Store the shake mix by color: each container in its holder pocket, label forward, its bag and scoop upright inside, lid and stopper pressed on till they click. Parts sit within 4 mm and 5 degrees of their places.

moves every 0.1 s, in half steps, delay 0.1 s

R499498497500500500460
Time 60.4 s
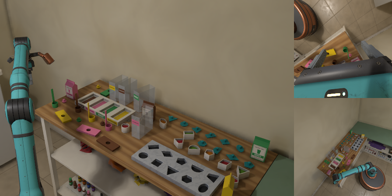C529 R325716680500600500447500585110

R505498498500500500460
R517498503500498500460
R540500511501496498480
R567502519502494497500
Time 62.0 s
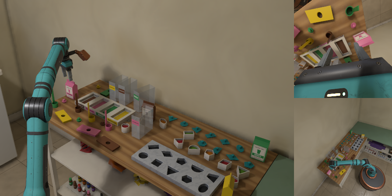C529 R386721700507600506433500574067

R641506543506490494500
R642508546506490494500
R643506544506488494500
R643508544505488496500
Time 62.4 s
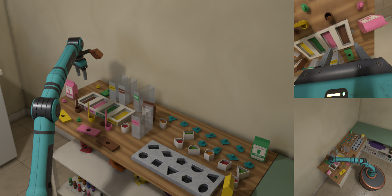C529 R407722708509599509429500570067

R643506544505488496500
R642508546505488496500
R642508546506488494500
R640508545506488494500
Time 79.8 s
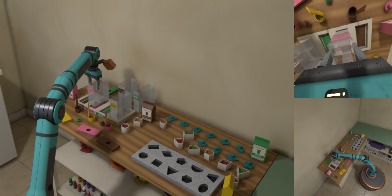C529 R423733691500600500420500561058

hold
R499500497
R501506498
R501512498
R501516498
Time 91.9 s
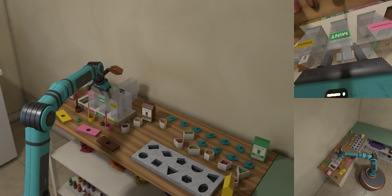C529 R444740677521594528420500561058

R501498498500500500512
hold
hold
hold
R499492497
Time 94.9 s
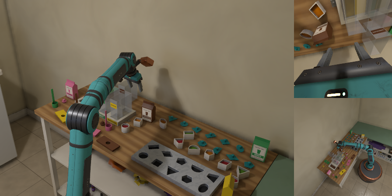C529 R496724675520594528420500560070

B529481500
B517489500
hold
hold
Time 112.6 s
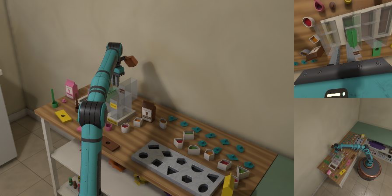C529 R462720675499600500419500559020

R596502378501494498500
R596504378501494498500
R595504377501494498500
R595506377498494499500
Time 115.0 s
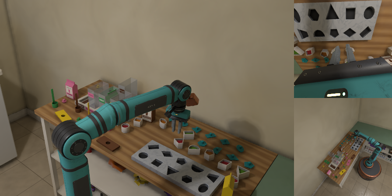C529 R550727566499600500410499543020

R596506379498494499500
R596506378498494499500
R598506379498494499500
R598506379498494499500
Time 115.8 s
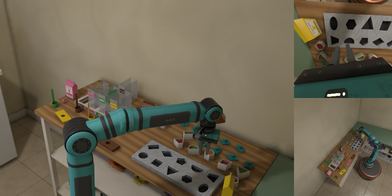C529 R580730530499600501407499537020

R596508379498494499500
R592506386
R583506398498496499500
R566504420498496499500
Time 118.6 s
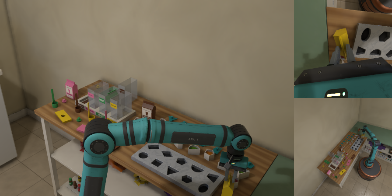C529 R602743505499600500405499532020

hold
R497498501500500500496
hold
R497498501500500500497
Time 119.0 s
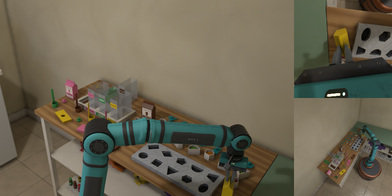C529 R602743505500600500405500532012

hold
R497496501500500500497
hold
hold
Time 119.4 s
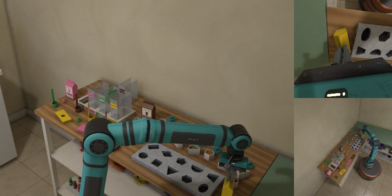C529 R602742505500600500405499532005

hold
hold
R497498501500500500506
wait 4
R497486501
R496470503
R491440508
R482414520
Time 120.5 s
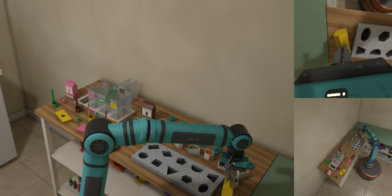C529 R602741506499600500405499532005

R466398540499502497500
R449394563
R431406585500504500500
R417422602500506500500
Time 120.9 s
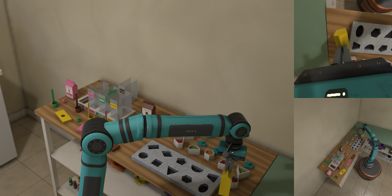C529 R597727511500600500405500533005

R408442614500506500500
R405458619500508500500
R402464621
R404470622502508501500
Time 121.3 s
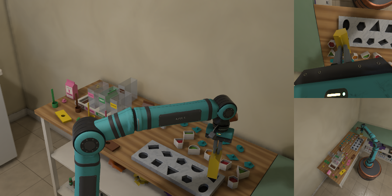C529 R584718528500600499407500536005

R403470624
R401472623503508499500
R401472623
R401472623500508500500
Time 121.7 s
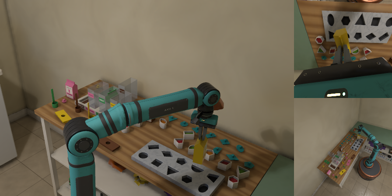C529 R570714547500600500408500539005

R403472624500508500500
R403472624502508501500
R403472624502508501500
R401472623502506501500
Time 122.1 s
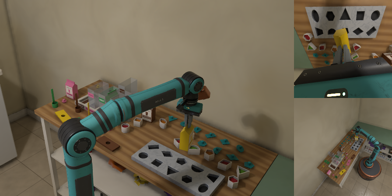C529 R555710565500600500410500543005

R401472623502506501500
R403472624502506501500
R403472624502508501500
R404472622500508500500
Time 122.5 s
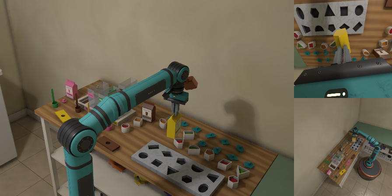C529 R540706584500600500411500546005

R403474624500508500500
R403472624
R401472623502506501500
R402472621502506501500
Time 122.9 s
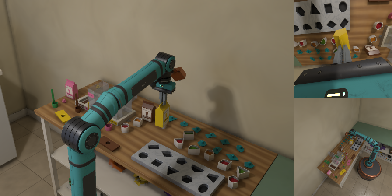C529 R526702603501600500413501549005

R402474621502508501500
R404472622502508501500
R403472624502508501500
R404472622502508501500
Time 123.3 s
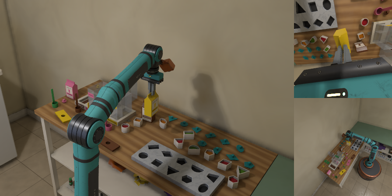C529 R511698621500600500415500552005

R404472622
R404474622500506500500
R404472622500506500500
R404472622500508500500
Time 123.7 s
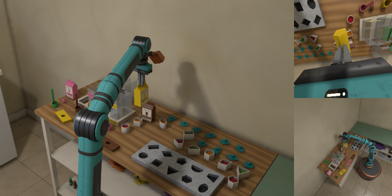C529 R496695640500600500417500555005

R404472622502508501500
R404474618502508501500
R409482612
R417492602499506502500
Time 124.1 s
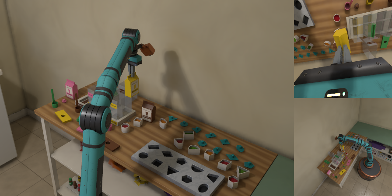C529 R482691658501600500419500559005

R434514580
R452534556
R472544530500502500500
R487540511
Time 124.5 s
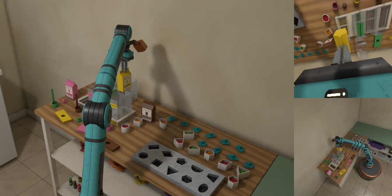C529 R472694671500600500420500560005

R495528502
hold
hold
hold
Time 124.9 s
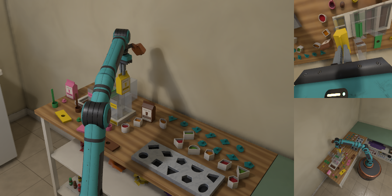C529 R471698672500600500420500561005

hold
hold
hold
R500496496
R501496494
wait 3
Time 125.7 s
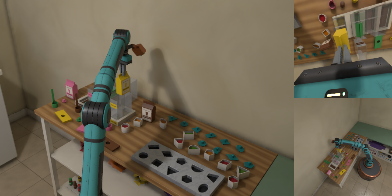C529 R471699672500600500420500561005

R500498496502500501500
R500502496503500502500
R500508496
R500516496
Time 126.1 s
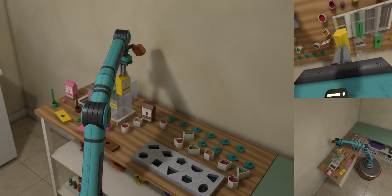C529 R471699672499600501420499561005

R499528497
R499538497
R499552497
R501566498
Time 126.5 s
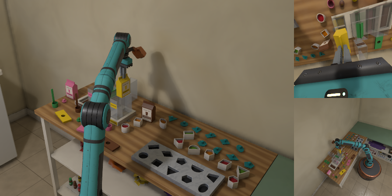C529 R471705672499600501420499561005

R502580501
R503588502
R502594501
R503596499
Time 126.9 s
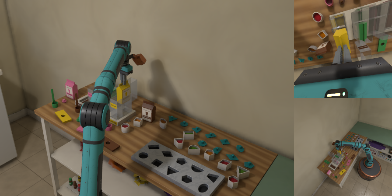C529 R472718673499600501420499561005

R499594497
R500590496
R498574495
R498556495
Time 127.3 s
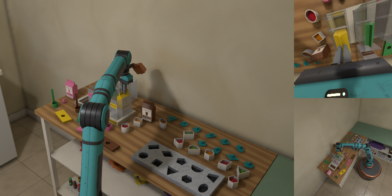C529 R472733673499600501420499561005

R499536497
R499524497
R499514497
R499506497
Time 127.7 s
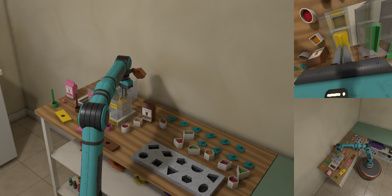C529 R472739673499600501420499561005

hold
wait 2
R499498497502500501510
hold
hold
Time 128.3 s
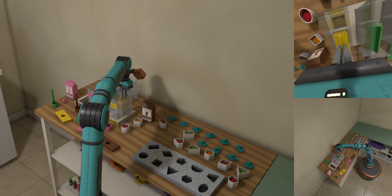C529 R472739673499600501420498561015

R499498497500500500500
R499496497
R499484497
R499468497
R499442497
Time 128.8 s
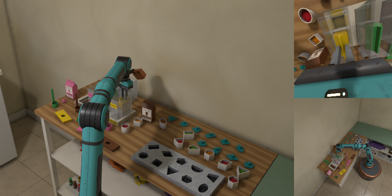C529 R472738673499600501420498561015

R499422497
R499422497
R499434497
R499458497
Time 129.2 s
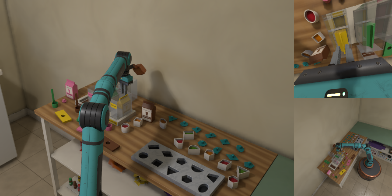C529 R472728672499600502420498561015

hold
hold
hold
hold
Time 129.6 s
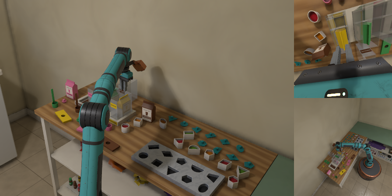C529 R472725673499600501420498561015

B500501500
B498506500
B494515500
B489528500
B485539500
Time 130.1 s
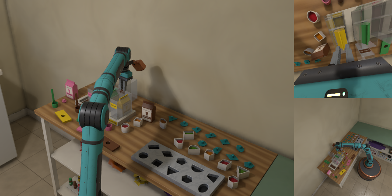C529 R469725675499600502421498561015

B481549500
B478556500
B476561500
B475564501
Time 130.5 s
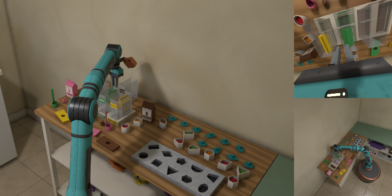C529 R451725688499600501420498561015

B475565501
B475565501
B477561500
B479554500
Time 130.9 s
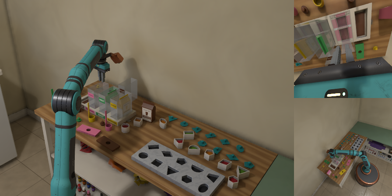C529 R428725705499600501420498560015

B483546500
B486536500
B490526500
B494514501
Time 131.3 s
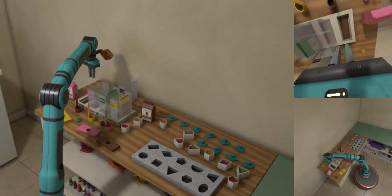C529 R414725716499600501420498560015

hold
hold
hold
hold
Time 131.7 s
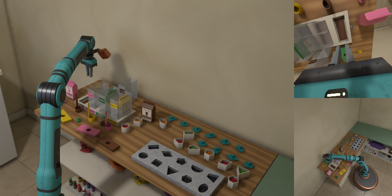C529 R412725717499600502420498560015

hold
hold
R497498496500502500504
R491498500500510500500
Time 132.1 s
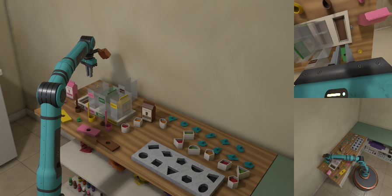C529 R411725717499600501420498560015

R480500503500522500500
R463504509500546500500
R444508514500568500500
R429510520500588500500
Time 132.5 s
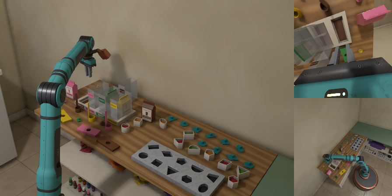C529 R408725718499600501429498571019

R419512521498600499500
R416512524498604499500
R414514523497608501500
R413514524499608502500
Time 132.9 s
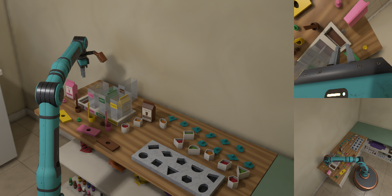C529 R396727722500600501473499596019

R414512523499608502500
R415510521499604502500
R420510519499598502500
R434510516499580502500
